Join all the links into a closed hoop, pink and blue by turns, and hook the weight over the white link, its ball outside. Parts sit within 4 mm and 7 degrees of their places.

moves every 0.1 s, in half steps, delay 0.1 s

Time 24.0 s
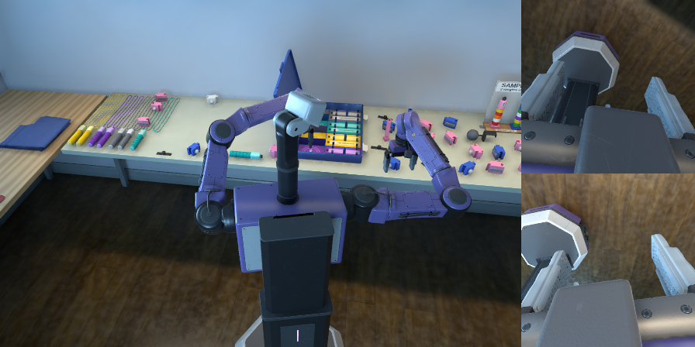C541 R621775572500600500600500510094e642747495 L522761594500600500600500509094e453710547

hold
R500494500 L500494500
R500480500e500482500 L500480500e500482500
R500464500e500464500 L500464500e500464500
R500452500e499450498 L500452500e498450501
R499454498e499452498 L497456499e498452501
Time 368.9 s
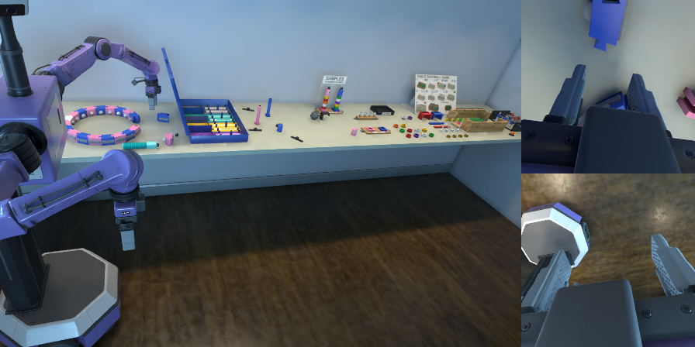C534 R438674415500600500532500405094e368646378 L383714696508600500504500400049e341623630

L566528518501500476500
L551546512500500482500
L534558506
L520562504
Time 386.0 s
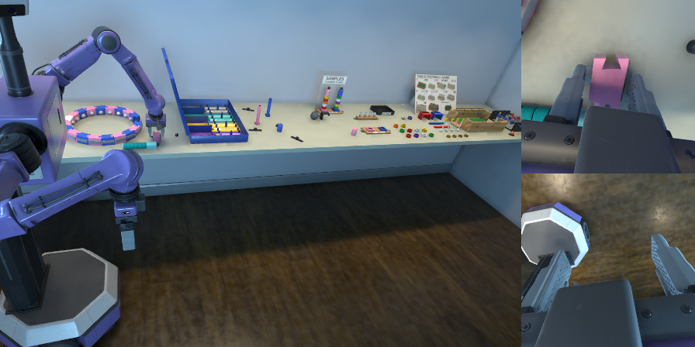C534 R438674416500600500532500405094e368646378 L397726640495598520597500524049e356604609

L498500498455500488500
L500500500473500493500
hold
hold
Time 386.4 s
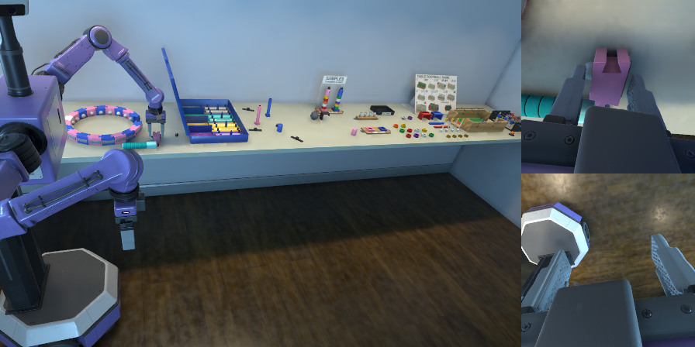C534 R438674416500600500532500405094e368646378 L397726640500600501597500524049e345608621

L500500498
hold
hold
hold
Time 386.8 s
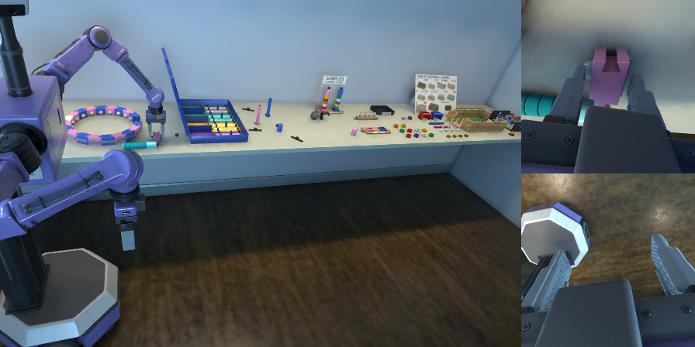C534 R438674415500600500532500405094e368646378 L397726640500600500597500524049e345609621

hold
hold
L498502500
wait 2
L500500500
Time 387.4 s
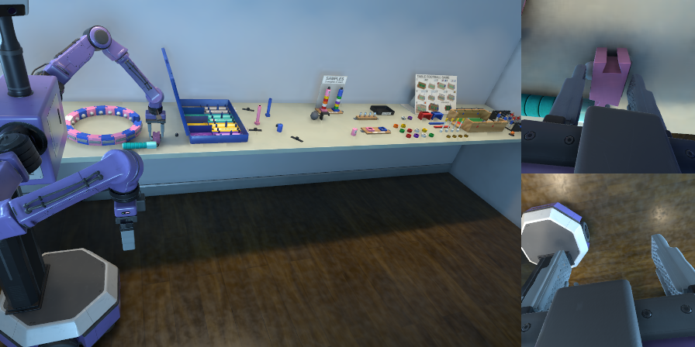C534 R438674416500600500532500405094e368646378 L397726640500600500597500524049e345609621

hold
L500500500500500500460
L500500500500500500460
L500500500500500500465
hold
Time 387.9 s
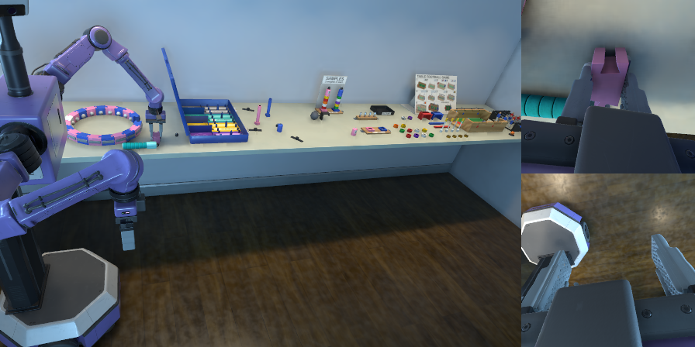C534 R438674416500600500532500405094e368646378 L397726640500600500597500524034e345609621

L500496500
L500468500
L496434503
L472410529500496500500e438456498
L442410559500490500500e414462508
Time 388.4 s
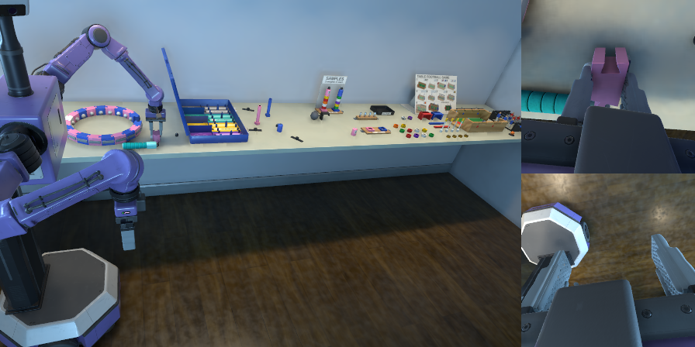C534 R438674416500600500532500405094e368646378 L397720640500600501597499524034e340604620

L410432594498486502500e401480520
L387460617498484502500e402498526
L375478630500482502500e406510527
L373488630500480502500e423512521
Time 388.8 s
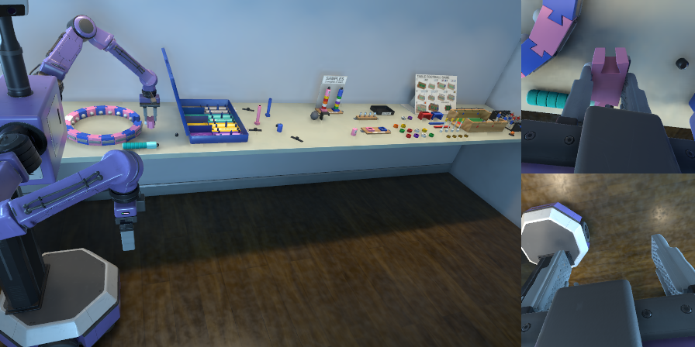C534 R438674415500600500532500405094e368646378 L383709655501600500595500531034e324602624

L388490613502482502500e454506511
L406492593502486502500e482500502
L438494561e498496498
L468496534e504496497
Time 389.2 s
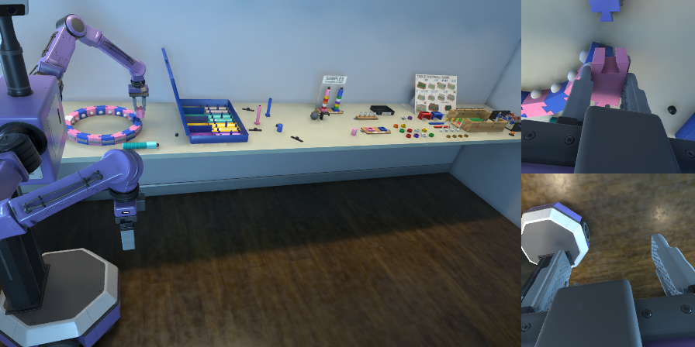C534 R438674416500600500532500405094e368646378 L365708673500600500592500540034e318603625

hold
hold
hold
hold
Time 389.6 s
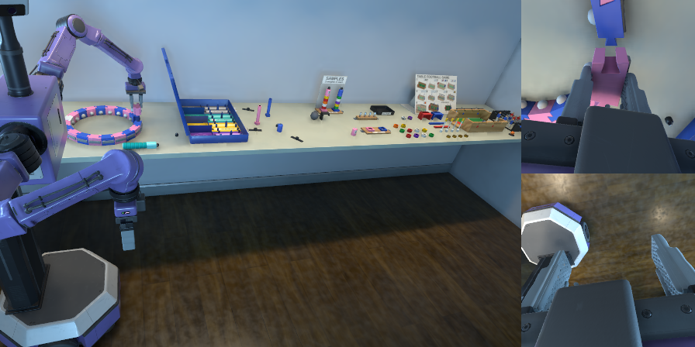C534 R438674415500600500532500405094e368646378 L363707676500600500591500541034e318602625

L502518500
L502536500
L502546500
L502546500
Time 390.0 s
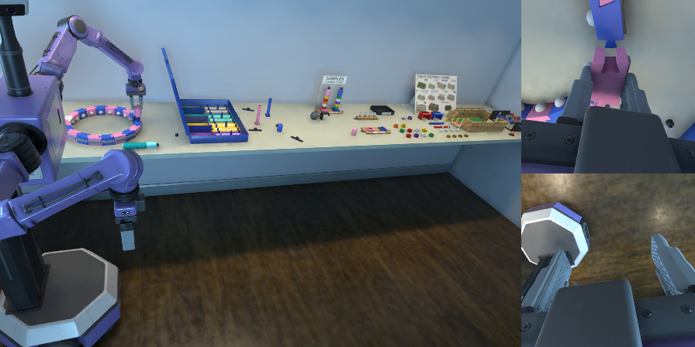C534 R438674415500600500532500405094e368646378 L363712676499600500591500541034e320605626

L502538500
L500530500500500498500
L500520500
hold
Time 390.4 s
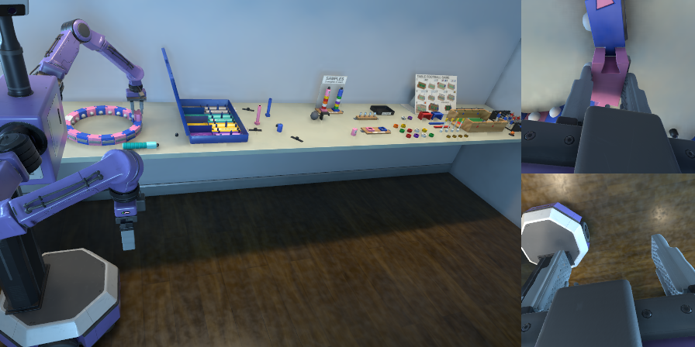C534 R438674416500600500532500405094e368646378 L363717676500600500591500541034e321608628

hold
hold
hold
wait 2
L500516500
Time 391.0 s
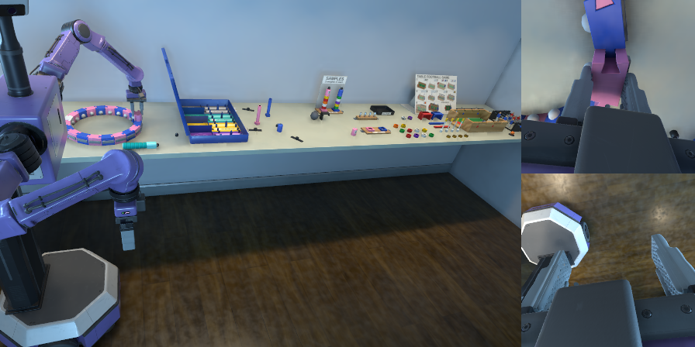C534 R438674416500600500532500405094e368646378 L363718676500600500591500541034e321608628

L500534500
L498548500
L498548500e506532517
L500534500
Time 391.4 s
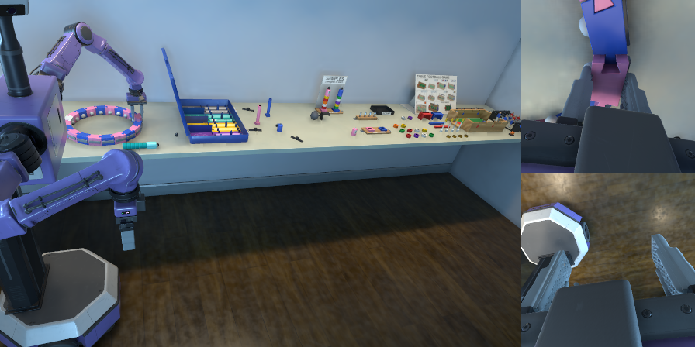C534 R438674416500600500532500405094e368646378 L363724676500600500591500541034e323611630

L500518500
hold
hold
hold
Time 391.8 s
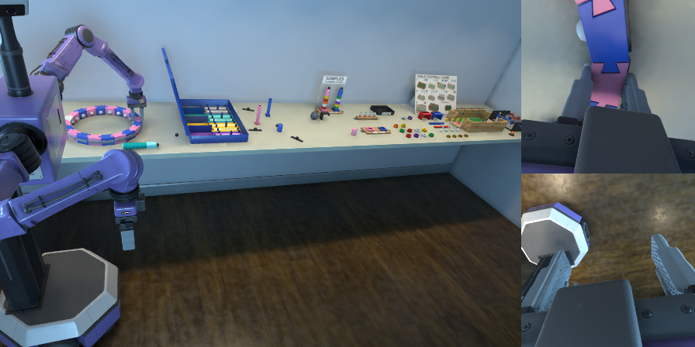C534 R438674415500600500532500405094e368647378 L363726676500600500591500541034e322613631

hold
L500500500500500500515
hold
hold
L500500500
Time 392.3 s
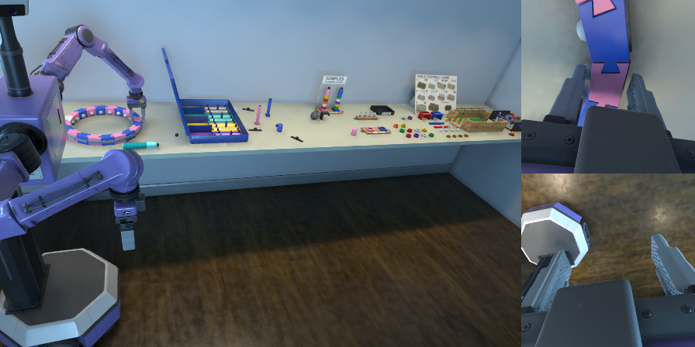C534 R438674416500600500532500405094e368647378 L363726676500600500591500541049e322613631

L500482500
L502450498
L520430472
L549434429e517438460
L578454391e540440452
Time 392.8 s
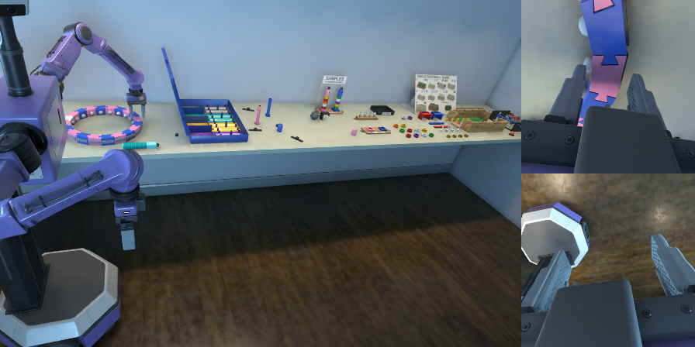C534 R438674416500600500532500405094e368646378 L364719674501600500591499541049e323606627

L597476365e561448449
L604490356e575458447
L605496350e581466443
L605498350
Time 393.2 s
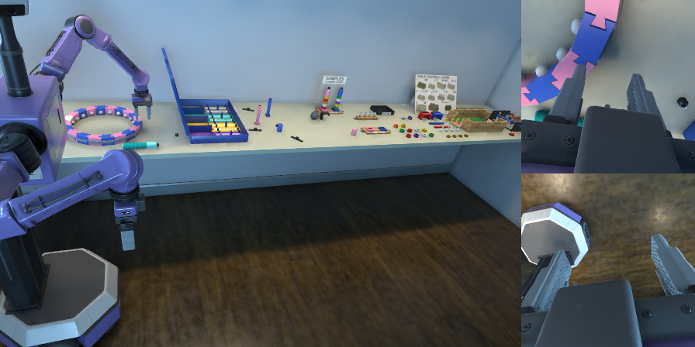C534 R438674415500600500532500405094e368646378 L380714653500600501591500541049e334598618

L607498348
L607500348
L607500348e583494428
L605500350e577502427
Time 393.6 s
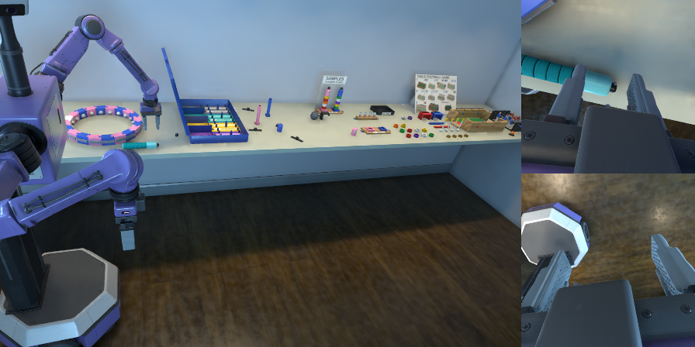C534 R438674415500600500532500405094e368646378 L397714628500600501591500541049e349595606

L605498352e573506426
L597498363
L583498383
L559498414
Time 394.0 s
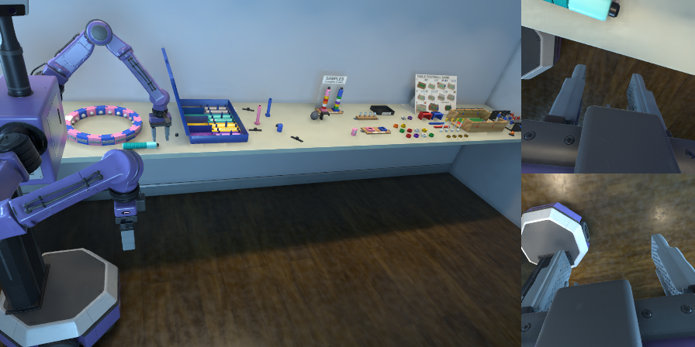C534 R438674415500600500532500405094e368646378 L414714605499600501591500541049e361596594

L534498452
hold
L504500497
hold
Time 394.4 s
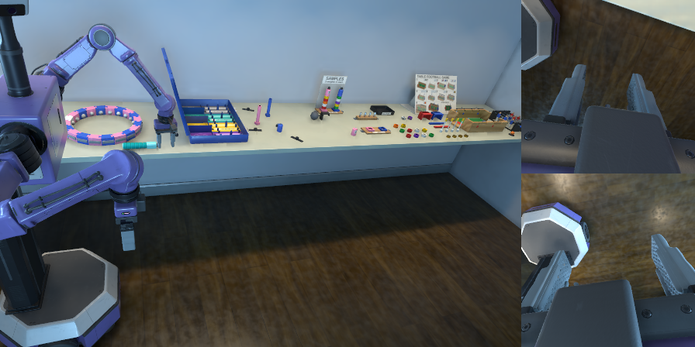C534 R438675415500600500532500405094e368646378 L420714597500600501591500541049e363597590

L500500500498500500500
L500500500
hold
hold
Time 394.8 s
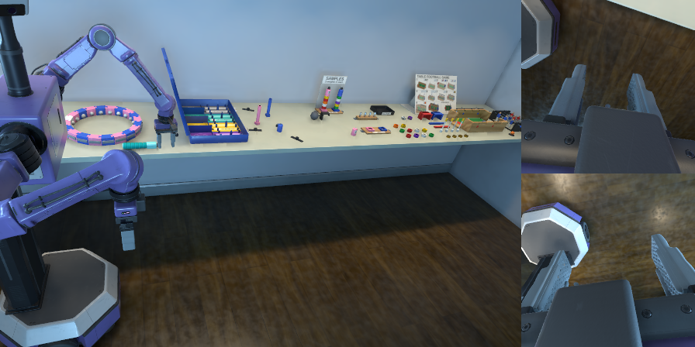C534 R438675415500600500532500405094e368646378 L420714597500600500591500541049e363597591

B502500500
B506500500
B511500500
B516500499
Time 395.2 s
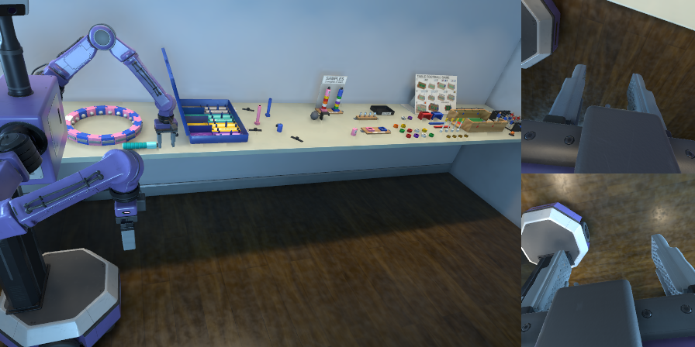C534 R439674416500600500532500405094e370646379 L421713597500600500591500541049e365597591

B521500499
B525500499
B529500499
B533500499
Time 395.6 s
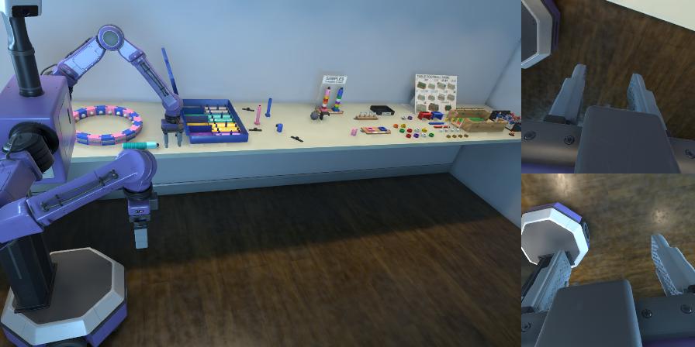C534 R448674419500600500532500405094e380646382 L430714600500600500591500541049e375597595

B538500499
B542500499
B545500499
B549500499
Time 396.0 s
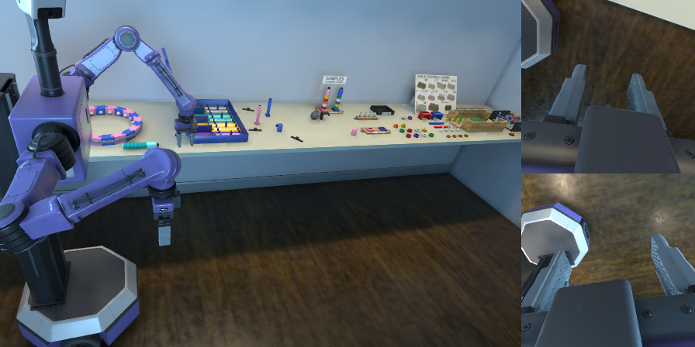C534 R464674424500600500532500405094e396646387 L446714605500600500591500541049e391597600

B553500499
B556500499
B559500499
B562500499
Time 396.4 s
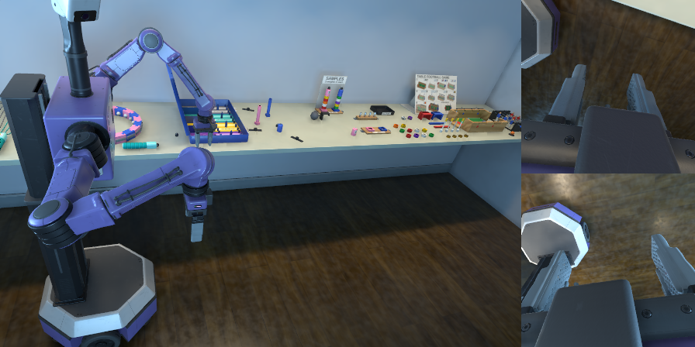C534 R485674431500600500531500405094e418646394 L467714612500600500591500541049e414597607

B565500499
B567500499
B570500499
B572500499
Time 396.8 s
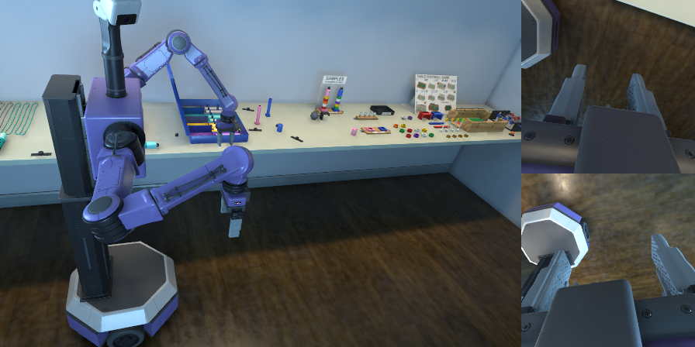C534 R511674439500600500531500405094e444646403 L494714620500600500592500540049e441597616

B573500499
B574500499
B576500499
B577500499
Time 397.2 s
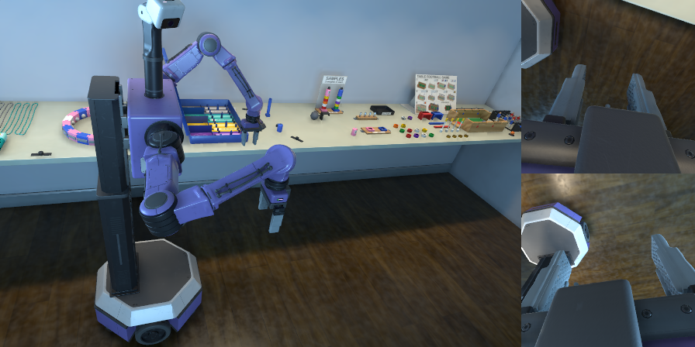C534 R540674448500600500531500405094e474646413 L524714630500600500592500540049e471597625

B578500499
B578500499
B578500499
B577500499
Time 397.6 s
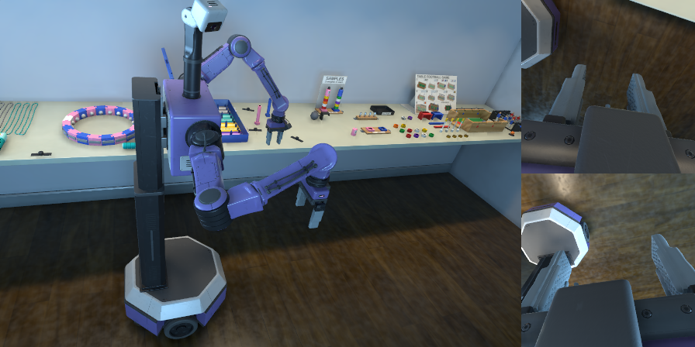C534 R572675458500600500531500405094e505646423 L555714640500600500592500540049e503597635

B577500499
B577500499
B576500499
B574500499
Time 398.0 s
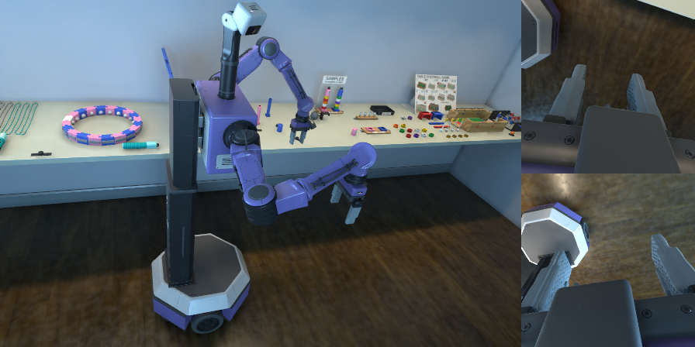C534 R602674468500600500530500405094e535646432 L587714649500600500592500540049e534597645

B572500499
B571500499
B569500499
B566500499
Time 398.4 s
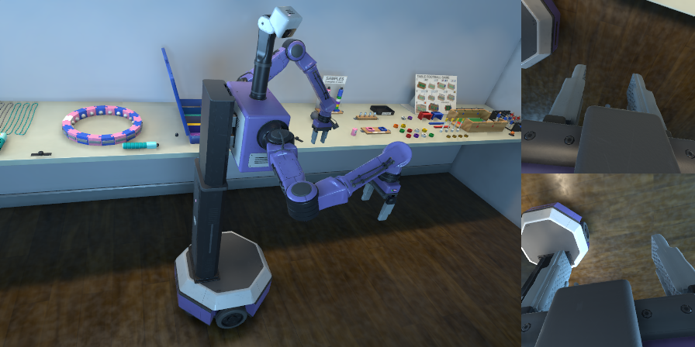C534 R631674477500600500530500405094e564646441 L616714658500600500592500539049e563597654

B563500499
B561500499
B558500499
B555500500
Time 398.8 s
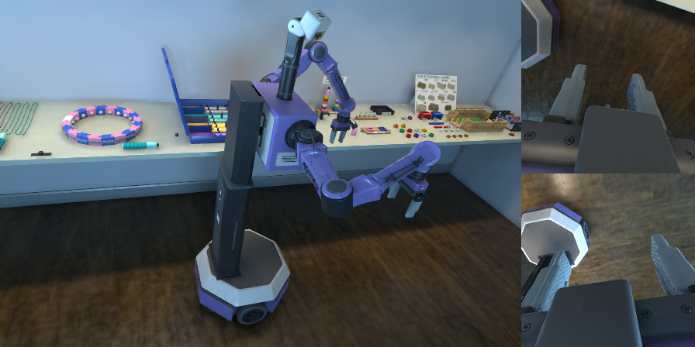C534 R656674484500600500530500405094e588646449 L642714666500600500592500539049e588597662

B551500500
B548500500
B544500499
B540500499
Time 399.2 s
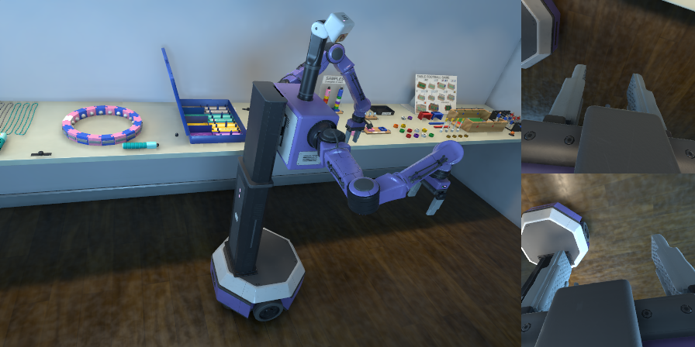C534 R677675491500600500530500405094e608646455 L662714672500600500592500539049e607597668

B535500499
B531500500
B527500500
B523500500
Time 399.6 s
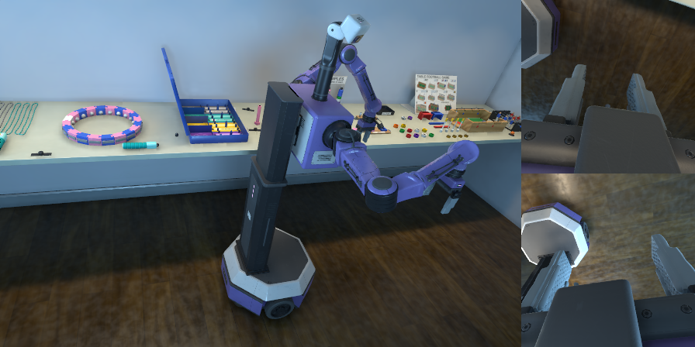C534 R690675495500600500530500404094e621646459 L676714676500600500592500539049e620597672

B518500500
B514500500
B509500500
B505500500
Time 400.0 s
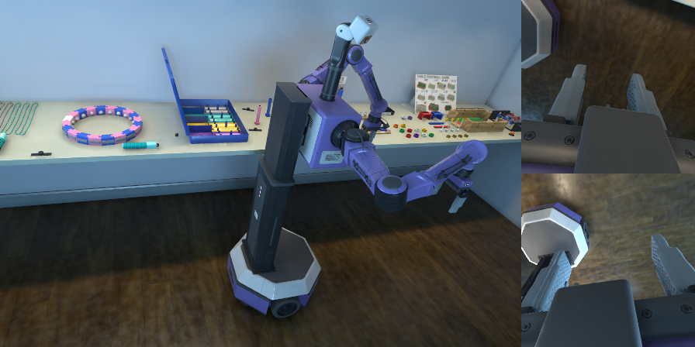C534 R697675497500600500529500404094e626646461 L683714678500600500592500539049e627597674

hold
hold
hold
hold
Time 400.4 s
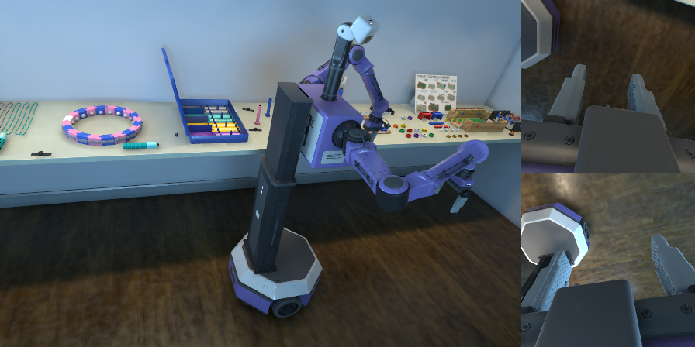C534 R698674497500600500529500404094e627646461 L684714678500600500592500539049e627597674

hold
L486500529500512500500
L471500559500528500500
L450500599500546500500
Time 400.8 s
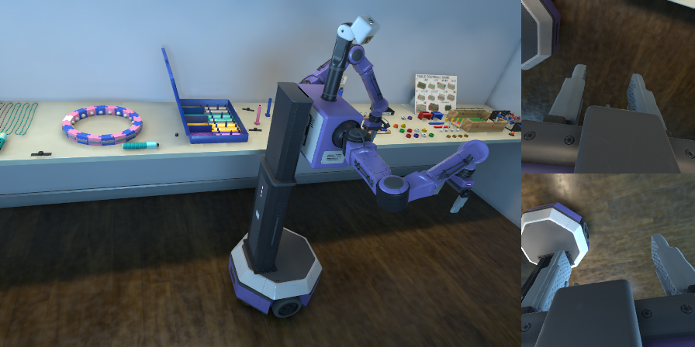C534 R698675497500600500529500404094e627646461 L682714682500600500594500533049e625597676

L436500625500558500500
L428500642500566500500e420512607
L423502650500570500500e410522610
L423502652500570500500e404530607
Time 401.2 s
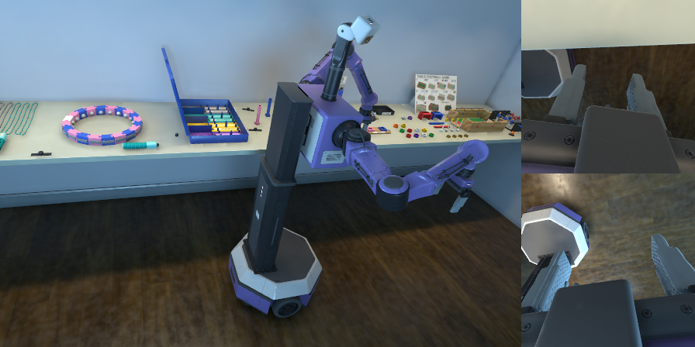C534 R698675497500600500530500404094e627646461 L671713703500600499600500499049e614598693

L421502654502570500500e402538597
L423500652502570500500e401544587
L421500652502572502500e404554577
L423500654502572502500
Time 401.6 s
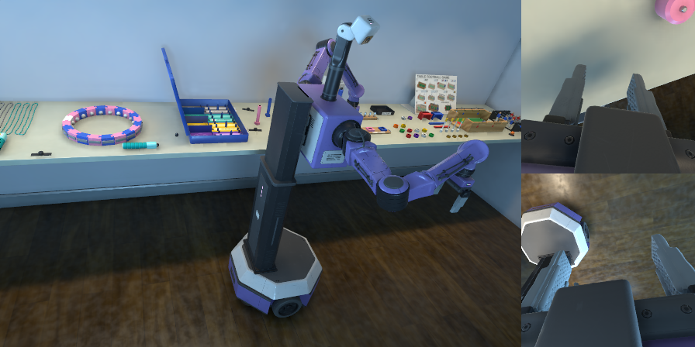C534 R698674497500600500529500404094e627646461 L659714728501600499591499459049e597605708

L423500654502572502500
L423500654502572500500
L421500654502570500500e432572542
L423500652502570500500e445576536
